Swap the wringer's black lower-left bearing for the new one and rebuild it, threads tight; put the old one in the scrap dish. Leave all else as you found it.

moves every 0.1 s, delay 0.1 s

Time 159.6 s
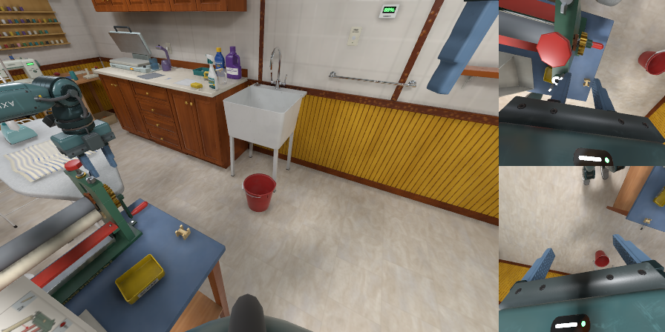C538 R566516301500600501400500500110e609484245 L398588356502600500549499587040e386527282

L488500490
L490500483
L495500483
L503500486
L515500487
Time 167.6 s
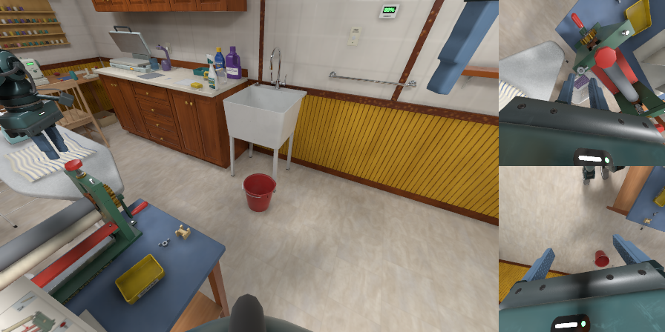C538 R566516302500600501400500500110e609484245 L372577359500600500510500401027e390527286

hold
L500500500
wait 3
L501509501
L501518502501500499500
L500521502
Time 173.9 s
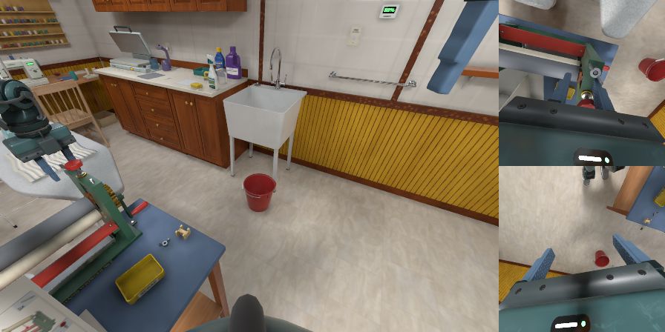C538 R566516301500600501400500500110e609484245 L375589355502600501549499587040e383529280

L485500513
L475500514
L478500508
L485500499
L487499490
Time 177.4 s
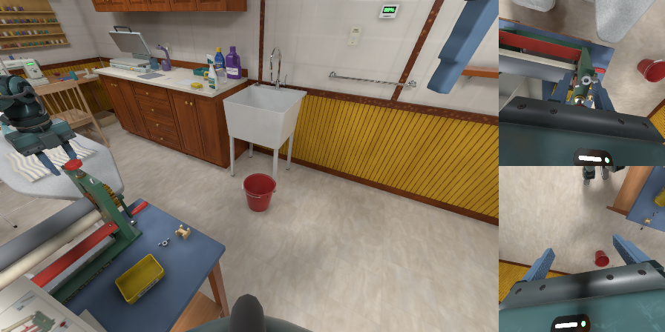C538 R566516301500600501400500500110e609484245 L369588360502600501549498587033e389531287

L507500500500500501487
L509499498
L505499501
hold
hold
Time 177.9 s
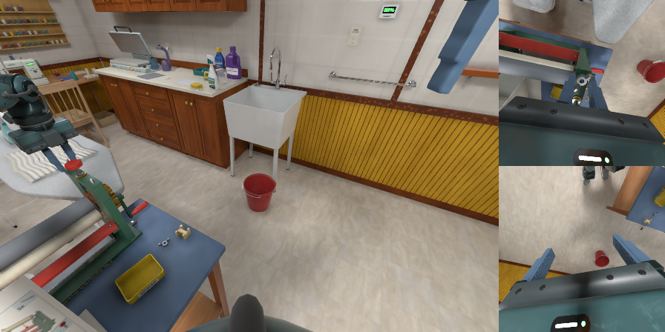C538 R566516301500600501400500500110e609484245 L372588360501600501549499587024e389530286

hold
L500500500500500500487
hold
hold
hold
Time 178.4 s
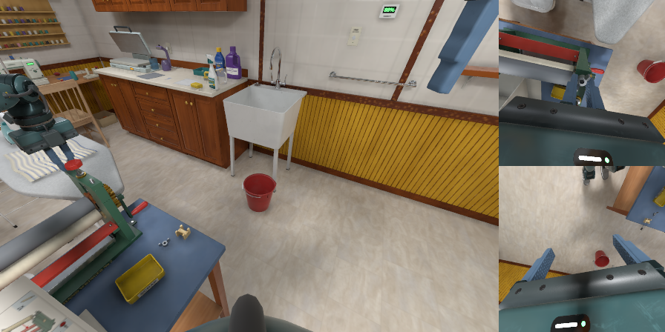C538 R566516302500600501400500500110e609484245 L372588360501600501549499587016e389530287

hold
L501500501500500499494
hold
hold
L501489501501502500500
L502477500501505500500
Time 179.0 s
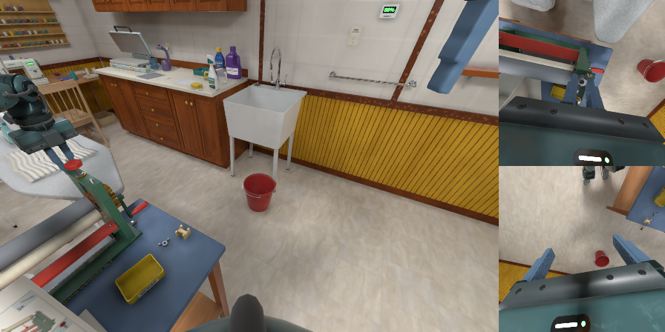C538 R566516302500600501400500500110e609484245 L372588360502600500549499587016e389529286

L506466498500511500500
L510462495499516500500
L519469492500517500500
L527481487500517500500
L535496483500519500500
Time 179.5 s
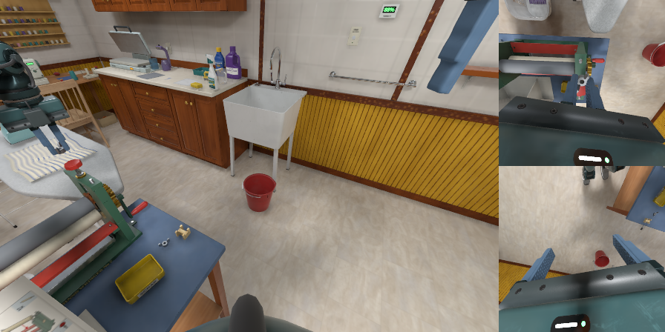C538 R566516302500600501400500500110e609484245 L381570356501600501572499569016e386522281

L542509480499522500500e486496480
L545519479499523499500
L544526479499523499500
L541531480500524499500
L539534482500524499500
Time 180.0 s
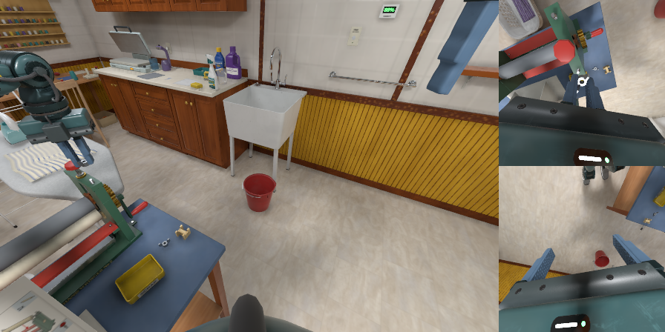C538 R566516302500600501400500500110e609484245 L402579346501600500593499536016e380523273

L539536482499524500500
L537536483500524500500
L536538483500524499500
L534540483500523500500e505508510
L533541485500523500500e508506513
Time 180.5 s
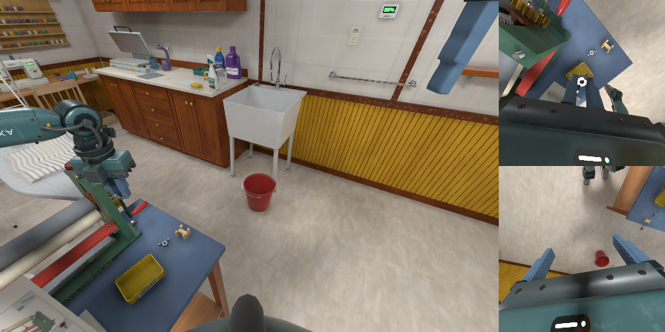C538 R566516302500600501400500500110e609484245 L422600336501600499600499491016e381529276

L531541486500524500500
L530542486500524500500
L528543486500523500500
L527546487500524499500
L525547488500524499500
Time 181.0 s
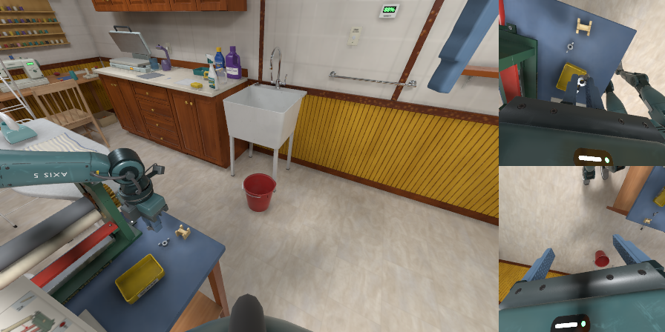C538 R566516301500600501400500500110e609484245 L441626327500600499582500443016e388536286

L521548490500524500500
L518549492500523500500e518531515
L512546494500520500500e513530509
L507541496501517500500e514525508
L503529498501510500500
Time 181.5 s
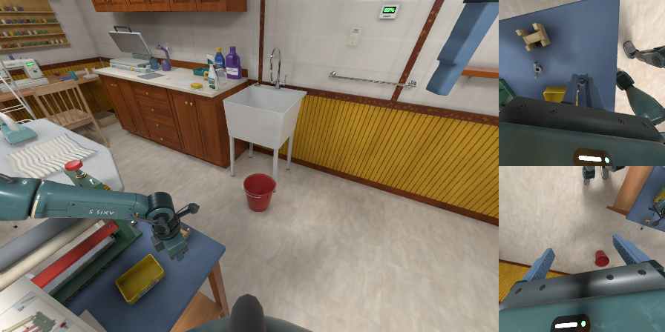C538 R566517302500600501400500500110e609484245 L449650323500600499556500417016e397552294

L500518500
L499512500
L500509500
hold
L500501500
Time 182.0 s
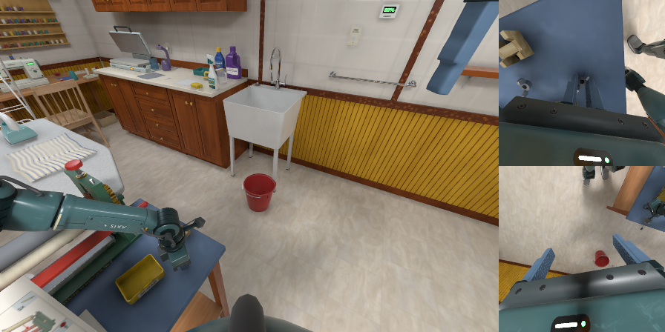C538 R566517302500600501400500500110e609485245 L449659323500600500551500414016e399556294

hold
hold
L500501500500500500514
hold
hold
hold
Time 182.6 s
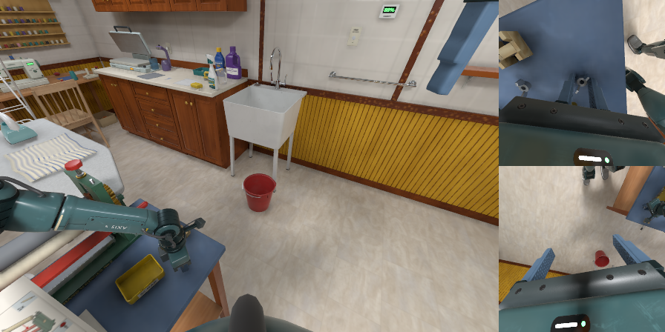C538 R566517302500600501400500500110e609485245 L449659323500600500551500414030e399556294

L500493500
L500481500
L499468501500498500503
L496457502500495500500
L493452504500494500506
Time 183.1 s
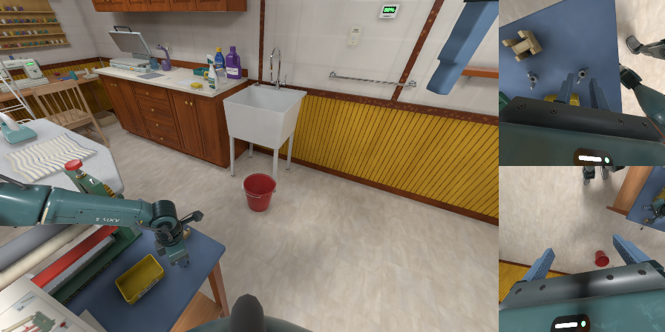C538 R566517302500600501400500500110e609484245 L448643323500600500555500416030e394549292

L489450506499494500500e484473488
L484451507499493500510e484472485
L481452509500493500500
L479454510500493500500
L476455512500493500503
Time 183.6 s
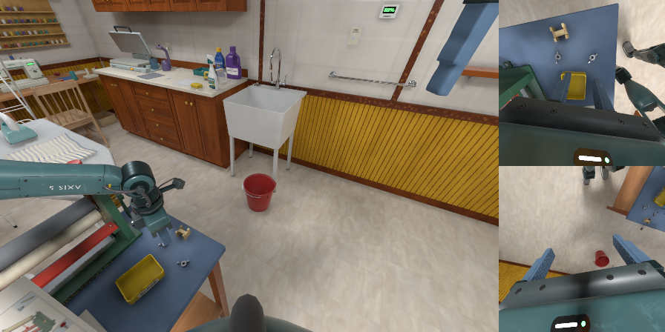C538 R566517302500600501400500500110e609485245 L438616328500600500565500424043e385535283

L473457513499493500506
L471458513499493500500
L469459514500494501503
L467461515500494501500
L466463515500493500503e497487491
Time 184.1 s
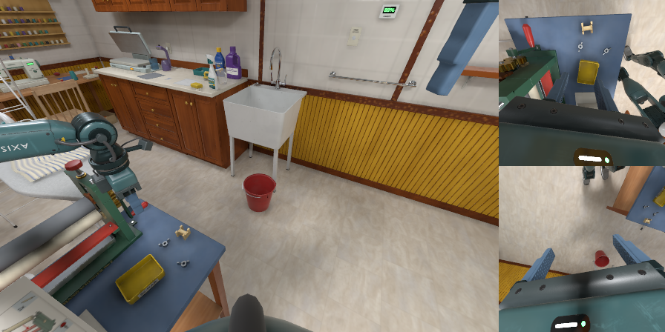C538 R566517302500600501400500500110e609485245 L423595335500600500573500432049e379529274

L465464516500493500500e498487492
L464466517500493501500e500492497
L463467518500493501500
L461469518500493500500
L460472518500493500500
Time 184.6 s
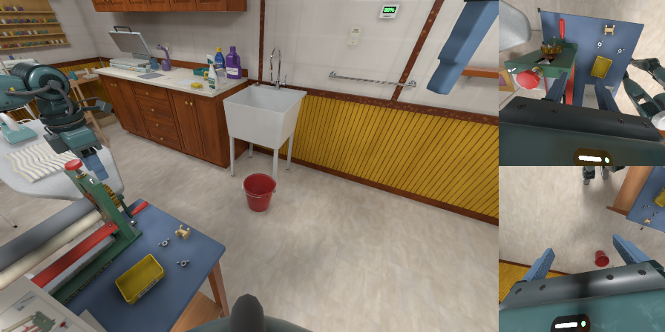C538 R566516302500600501400500500110e609484245 L403576345501600500582500442052e379524273

L460477518500494501500
L463484517500495501500
L471494514500496501500
L482505509500497501500
L490509504500498501500
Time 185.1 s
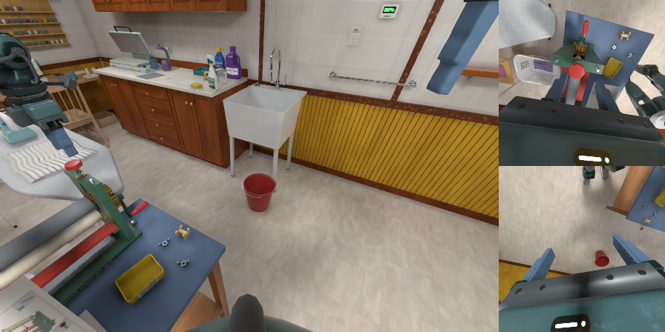C538 R566516301500600501400500500110e609484245 L385570353500600500587500450052e383523278

hold
hold
hold
hold
hold
L500511500
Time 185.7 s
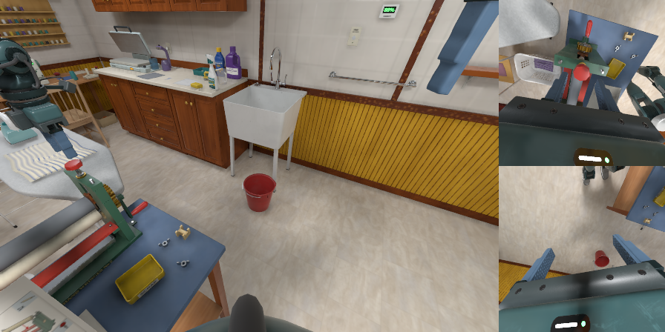C538 R566516302500600501400500500110e609484245 L384571353500600500587500451052e383524278

L500522500500500499500
L500526500501500499500
L500524500501500499500
L500514500
hold
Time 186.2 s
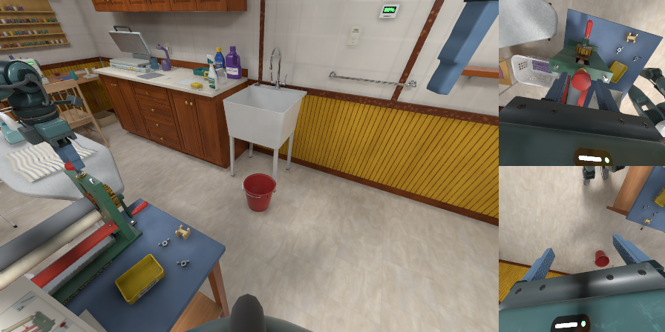C538 R566516302500600501400500500110e609484245 L384582353501600500587499451052e382528277

hold
L500500500500500500460
L500500500500500500460
L500500500500500500460
L500500500500500500462
